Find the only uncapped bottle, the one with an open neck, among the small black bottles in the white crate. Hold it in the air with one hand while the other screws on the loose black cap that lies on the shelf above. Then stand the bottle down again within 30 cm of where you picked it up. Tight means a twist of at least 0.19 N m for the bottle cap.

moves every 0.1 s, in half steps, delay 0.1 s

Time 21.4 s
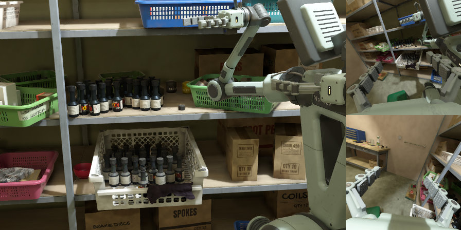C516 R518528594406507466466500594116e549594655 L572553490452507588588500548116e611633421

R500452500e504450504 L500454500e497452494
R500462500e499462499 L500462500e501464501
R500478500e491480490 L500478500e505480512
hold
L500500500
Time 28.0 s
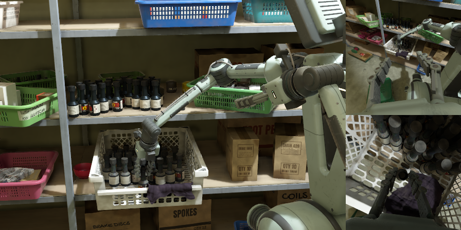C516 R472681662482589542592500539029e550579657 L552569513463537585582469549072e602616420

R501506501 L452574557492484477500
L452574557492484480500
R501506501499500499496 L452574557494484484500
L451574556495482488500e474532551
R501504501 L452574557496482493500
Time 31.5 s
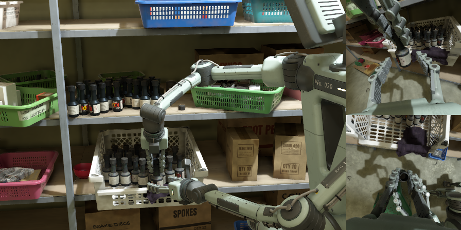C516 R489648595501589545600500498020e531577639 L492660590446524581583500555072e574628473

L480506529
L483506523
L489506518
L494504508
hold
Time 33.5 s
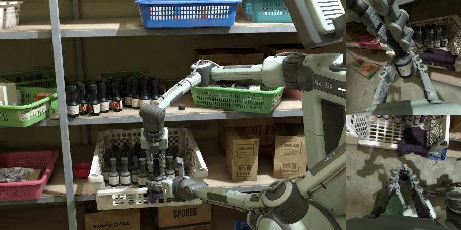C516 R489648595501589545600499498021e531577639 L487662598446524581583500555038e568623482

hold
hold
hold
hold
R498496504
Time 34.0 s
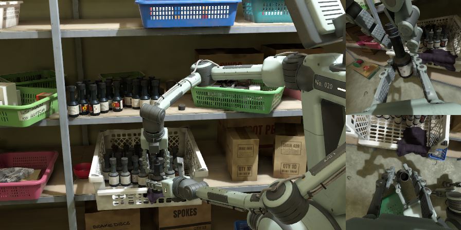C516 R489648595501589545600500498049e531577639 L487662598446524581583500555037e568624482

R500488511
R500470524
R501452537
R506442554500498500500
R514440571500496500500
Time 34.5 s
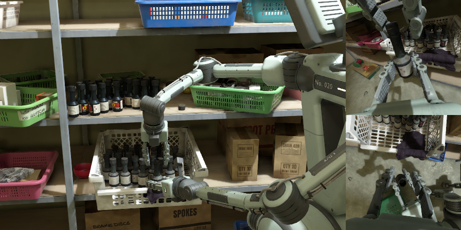C516 R489641600501589545600500498049e534574643 L487662598446524581583500555037e568624482

R523446582497494500500
R532454585497490500500
R537460588499488499500
R537462588499488499500
R537462588499490499500
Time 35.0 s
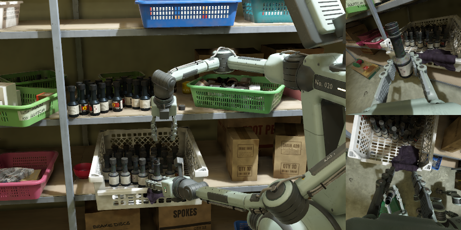C516 R496627623497590543600500506049e554568661 L487662598446524581583500555037e568624482

R539464589499490499500
R536466589499492499500
R533468592
R530470595500502500500
R528474596500506500500e572502516
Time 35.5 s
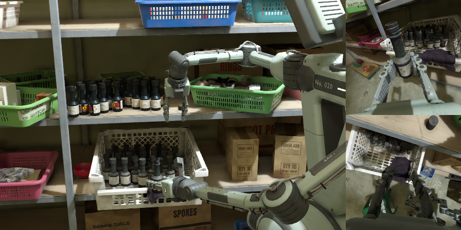C516 R506617648494591541599500514049e579565672 L487662598446524581583500555037e568624482

R524480592500510500500e556504511
R519486583500514500500e537504504
R513492567501516499500
R508496544501512499500
R502498523503506500500
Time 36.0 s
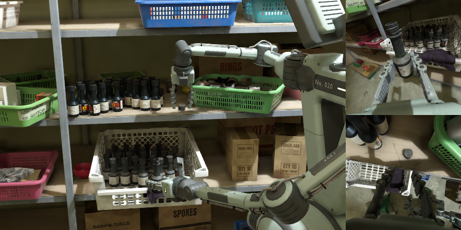C516 R512612672498592540600500504049e593566674 L487662598446524581583500555037e568624482

hold
hold
R500500500500500500500
hold
R501500504
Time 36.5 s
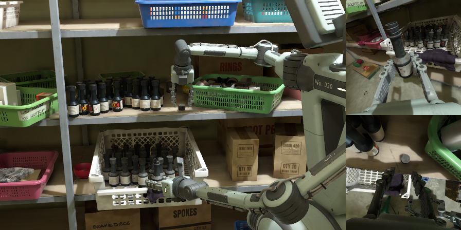C516 R512612675500591541600500502049e594565674 L487662598446524581583500555037e568624482

R500502511
R499506525
R500510538
R500512538
R500514530
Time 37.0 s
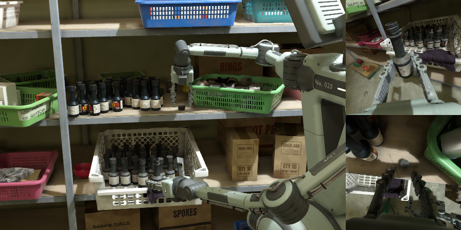C516 R512613680500591541600500502049e595565674 L487662598446524581583500555037e568624482

R501514521500500500473
R499512517
R500508511
hold
hold
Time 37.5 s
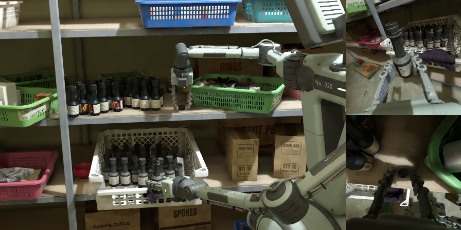C516 R512616686500591540600500501037e596565674 L487662598446524581583500555037e568624482

hold
R500500500
R500500500500500500493
R500496497500500500504
R500488492
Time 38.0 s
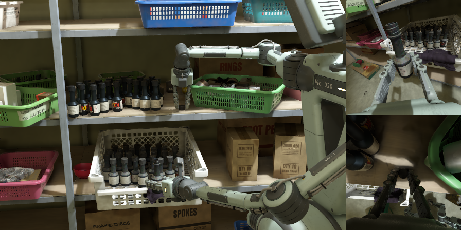C516 R512616686500591541600500501027e597565674 L487662598446524581583500555037e568624482

R500482473501496501500
R501482450503488500500
R502490431503480500500e496506501
R497498414503472500500e492508500
R489506405501468499500
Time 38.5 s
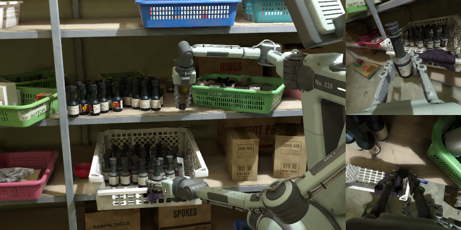C516 R512613673494590542599501513027e597565674 L487662598446524581583500555037e568623482

R479512403501466499500
R473516403499466499500
R473518405497466500500
R471520407497464500500
R470520408499464499500
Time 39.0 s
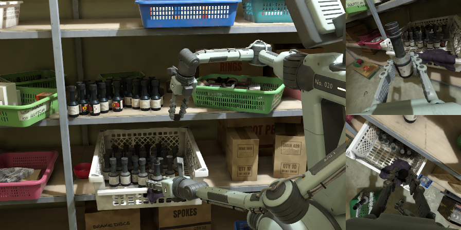C516 R506616646481590539590500545027e587565673 L487662598446524581583500555037e568623482

R470520408499466499500
R471520407497466500500
R471518407497466500500
R471518407497466500500
R470518405497466500500
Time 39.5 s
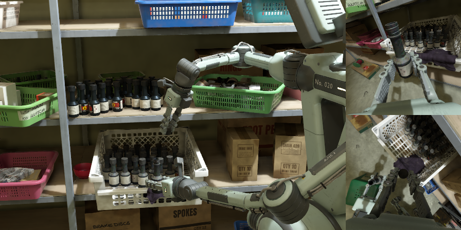C516 R498622620470591530570499572027e571566669 L487662598446524581583500555037e568623482

R470520405499464499500
R474524415499468499500e442504469
R478528428497474500500e454502474 Le500500500
R484528450499482501500
R491524473499490501500
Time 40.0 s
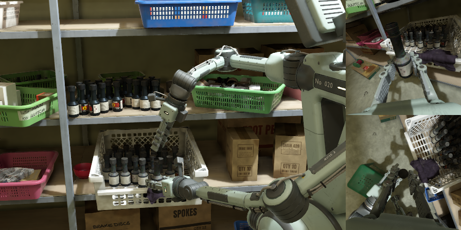C516 R491629597464591519546499589027e554568661 L487662598446524581583500555037e568623483

R496514487497494500500
hold
R501502499500500500500
hold
R500500500
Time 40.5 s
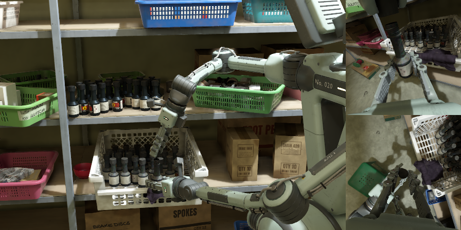C516 R490632594463591517543500590027e552569659 L487662598446524581583500555037e568623482

R499502501
R497506500
R499508499
R500508500
R501510501
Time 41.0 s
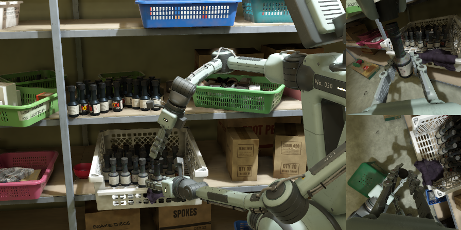C516 R489633594463591517543500590027e551569659 L487662598446524581583500555037e568623482

R499510501
R499510501
R500508500
R500508500
R500510500
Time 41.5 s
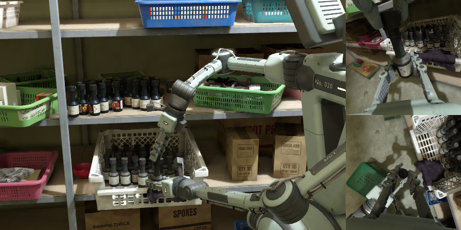C516 R489636594463591517543500590027e551570659 L487662598446524581583500555037e568623482

R500510500
R500508500
R500506500
hold
R500500500 L500500500
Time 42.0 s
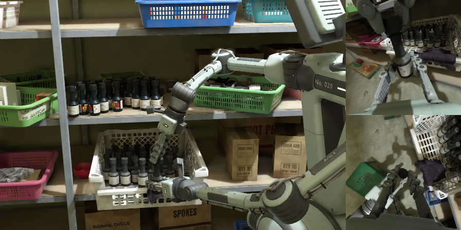C516 R489637594463591517543500590027e551570659 L487663597446524581583500555037e568623482

hold
hold
hold
hold
hold
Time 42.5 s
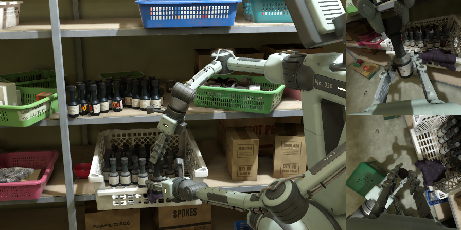C516 R489637594463591518543500590027e551570659 L487663597446524581583500555037e568623482

R500500500500502500500
R500500500500512500500
R499502499500524500500
R499502499500540500500
R499502499500554500500
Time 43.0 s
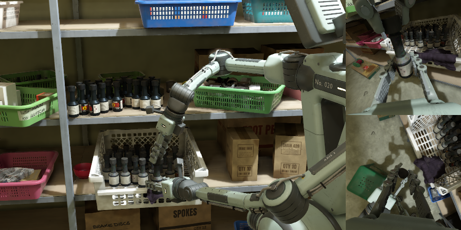C516 R489637594466591522555500584027e549570657 L487663597446524581583500555037e568623483

R499502499499560501500
R499502499499560501500
R499500499500560500500
R497500500500560500500
R497502500500560503500e474502472
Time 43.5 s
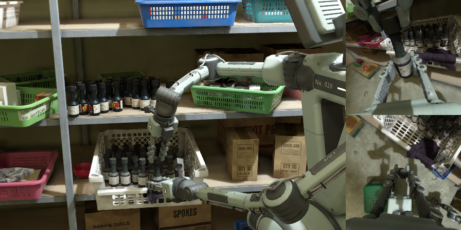C516 R489637594485591537592499540027e538573647 L487663597446524581583500555037e568623483

R497502500500560503500
R497500500500560503500
R497500500500560503500
R497500500499560501500
R497502500500558503500e488496484
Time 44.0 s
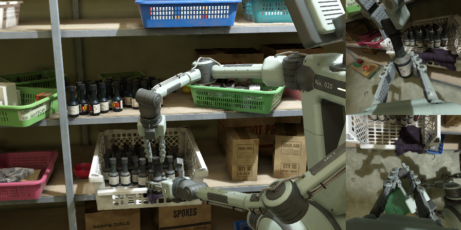C516 R488637594508591540598499482027e532575640 L487663597446524581583500555037e568623483

R499502501500558503500e491484490
R499500501500560503500
R497500503500560503500
R497500500500560503500
R499502501500560503500
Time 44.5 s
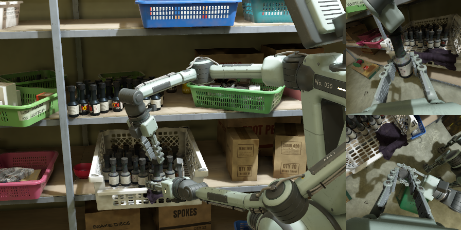C516 R488638594529591529572499431027e530574637 L487663598446524581583500555037e568623483

R499502501500558503500
R497500503500558503500
R497500503500558503500e511498515
R499500501500546503500
R499500501501530501517
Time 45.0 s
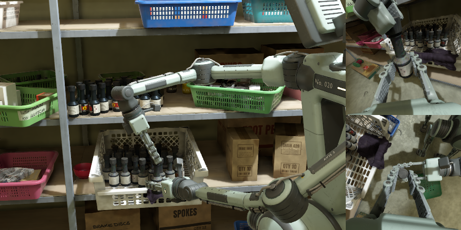C516 R488638595540591509524500403027e531575639 L487663598446524581583500555037e568623483

R499502501501516501500
hold
hold
hold
hold
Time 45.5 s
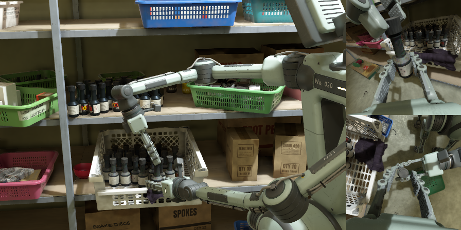C516 R487638595540592506514500401044e532576640 L487663598446524581583500555037e568623483

R500500500500496500500
R501500499499482501500
R501500499498464504500
R501500499498440507500
R503500497497422508500e499488501
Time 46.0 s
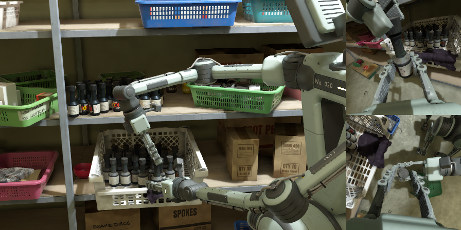C516 R488638595536593513534500406044e532575640 L487663597446524581583500555037e568623483

R503500497494414508500
R503500500491412508500
R503500500491412505500
R503500500491412505500
R501502501490412504500
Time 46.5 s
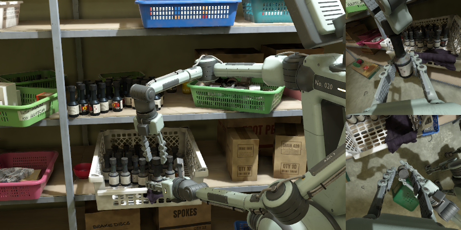C516 R488638594511596527593500462044e534573643 L487663597446524581583500555037e568624482

R501500501489412500500e530488532
R501500501489412497500
R501500501489412497500
R501502501490412495500
R501502501492410494500
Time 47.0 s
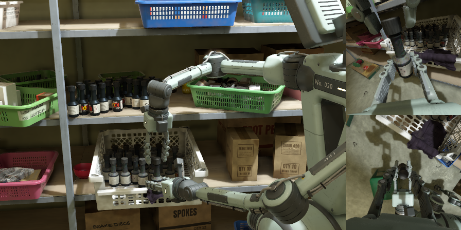C516 R489638595491598515585500553044e545571654 L487663597446524581583500555037e568623482

R500502500493410493500
R499500501492412491500
R499500501493412490500e511490509
R501502501498410489500
R500500500499410490500
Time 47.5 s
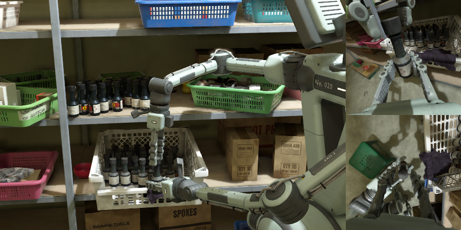C516 R489639595492600502524500597044e549570657 L487663597446524581583500555037e568623482

R500500500499414490500
R499500501502432493500
R500502500503454494478
R500502500502476496500
hold
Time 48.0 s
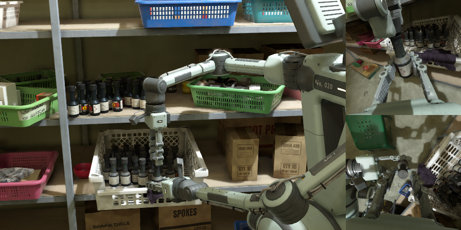C516 R489639595500600500462500592044e548570656 L487663597446524581583500555037e568624482

hold
hold
hold
hold
hold
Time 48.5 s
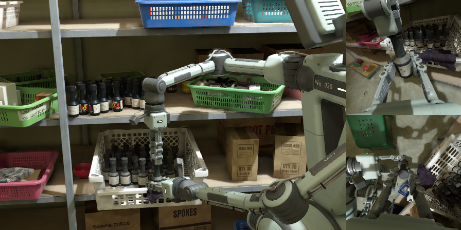C516 R488639595500600500461500592027e547571656 L487663598446524581583500555037e568624482

R500500500500500500493
R500500500500500500504
hold
hold
hold
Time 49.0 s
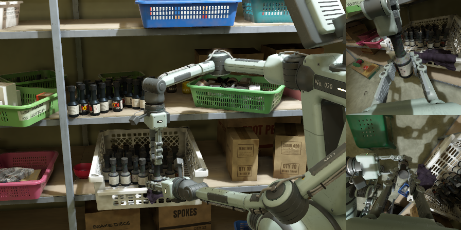C516 R488639595500600500461500592027e547571656 L487663597446524581583500555037e568624482

hold
hold
R500500500500520500500
R500500500500544500500
R500500500500568500500
R500500500500590500500
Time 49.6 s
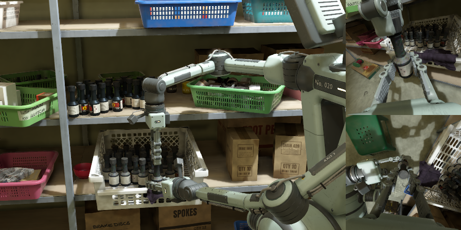C516 R488639595500600500483500599027e547571656 L487663597446524581583500555037e568624482

R500500500500600500500e501496501
R500500500500602500500
R500500500501602501500
R500502500501600501500
R500500500499602501500
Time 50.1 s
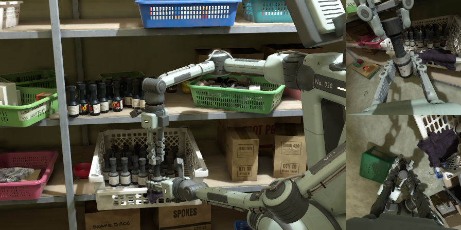C516 R489639595500600501571499571027e547571656 L487663597446524581583500555037e568623483

R500500500499602501500e501496501
R500500500499600501500
R499500499500602503500
R499500499501602501500
R497500500500602500500
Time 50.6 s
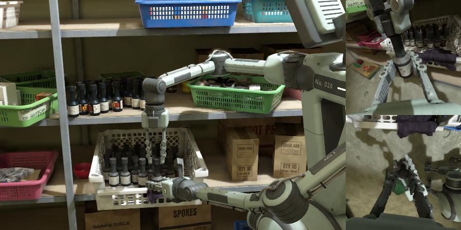C516 R489639595500600500598500481027e547571656 L487663597446523581583501555037e568623483

R499500501500602503500
R499500501500602503500e503494503
R500500500500600503500
R499500501501600501500
R499500501501602501500
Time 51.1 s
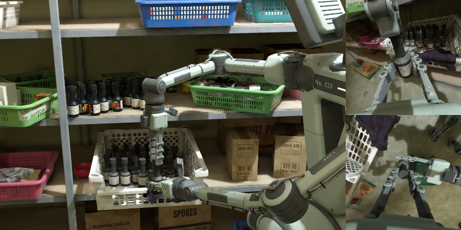C516 R489639595500600500539500408027e547571656 L487663598446523581583500555037e568623483

R499502501501602501500
R499500501501602501500
R499500501501602501500e501498501
R499500501501602501500
R500500500501602501500
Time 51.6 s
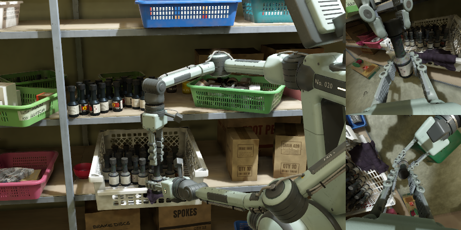C516 R489639595500600500446500416027e547571656 L487663598446524581583500555037e568623483

R500502500501602501500
R500502500500600500500e501498501
R499500501500588500500
R499500501501574501500
R500500500501560501500
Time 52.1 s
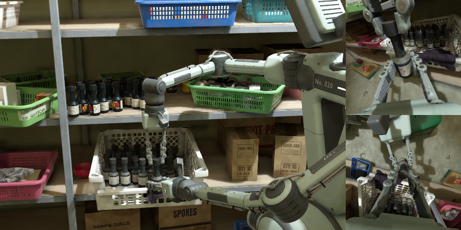C516 R489639595500600500400500491027e547572656 L487663598446524581583500555037e568623483

R500500500500550500500
R499500501500548500500
R499500501501544501500
R500500500501528501500
R500500500500488500500 L500500500500498500500
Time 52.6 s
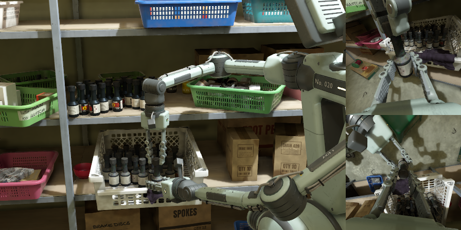C516 R489640595500600500406500533027e547572656 L487663597447524582584500554038e567621482

hold
hold
hold
R500500500500500500500 L500500500500502500500
hold
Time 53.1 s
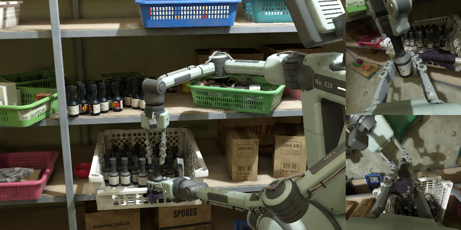C516 R488640595500600500404500527027e547572656 L487663598447524581584500555037e568622482

R500500500500502500500
R501498499500506500500
R500498500500508500500
R500500500500510500500
R500500500500514500500
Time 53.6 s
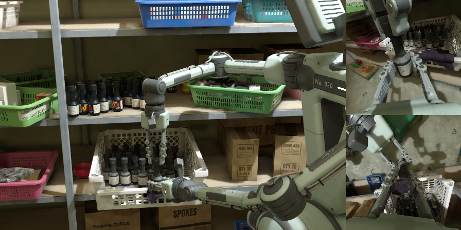C516 R489640595501600500405500530027e547572656 L487663597448524582584500554037e567621482

R500500500500516500500
hold
hold
R500500500500504500517
hold
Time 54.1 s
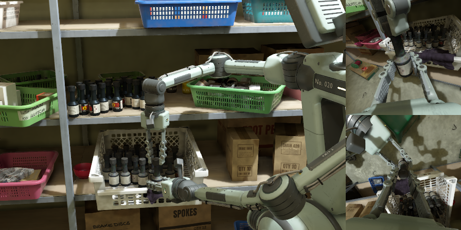C516 R489640595500600500407500537027e547572656 L488663597448524582585500553037e566620482

hold
hold
hold
hold
R500500500500500500500
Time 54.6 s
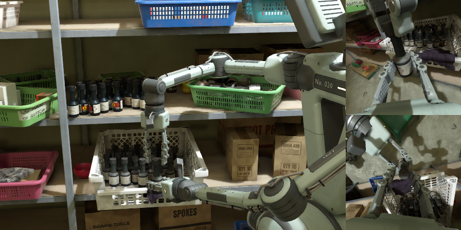C516 R489640595500600500407500538044e547572656 L487663598447524581584500555037e567622482

R499500499504490499500
R499500499509478498500
R500500497517462495500
R501502499526446495500
R501502499528438498500
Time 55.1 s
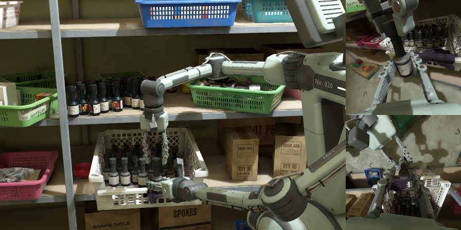C516 R489640595502599510401500516044e544573653 L487663598447524581584500555037e567622482

R501502499528438501500e476498476
R500502497529438506500
R501502499527438508500
R501502499521450508500
R501500499514466506478
